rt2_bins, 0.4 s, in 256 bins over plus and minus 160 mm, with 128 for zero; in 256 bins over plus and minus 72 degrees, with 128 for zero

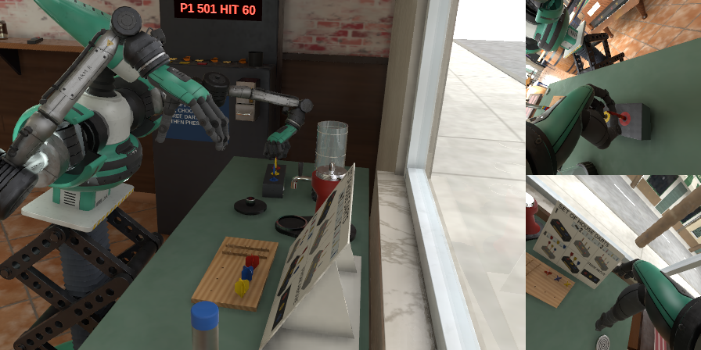R 402 -327 406, 0 0 -100, 100 0 0, 96, tips 15 -12 123, 21 106 124, 4 106 125, -13 107 122, -28 104 102. L 460 505 78, 5 -8 -100, 80 59 -1, 0, tips 19 -37 105, 21 -54 108, 7 -45 63, -10 -43 56, -22 -42 51. Base. Camera 662 -1153 669, -14 92 -36, 99 16 2

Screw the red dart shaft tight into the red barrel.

0 128 128 128 128 128 128 0 128 128 128 128 128 128 128 128 128 128 128 128 128 128 128 128 129 131 128 128 149 255 126 136 131 128 120 132 128 128 128 128 128 128 128 128 128 128 128 128
